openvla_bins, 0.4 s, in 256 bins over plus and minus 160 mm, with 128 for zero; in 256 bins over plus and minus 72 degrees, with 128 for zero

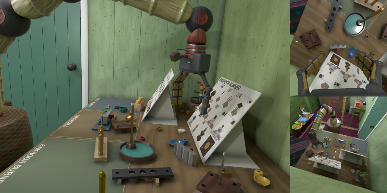R 149 35 678, -6 97 22, -53 -22 82, 116. Base. Camera 374, 6 -97 -22

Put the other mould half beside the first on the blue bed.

127 153 133 128 128 128 225 128 128 128
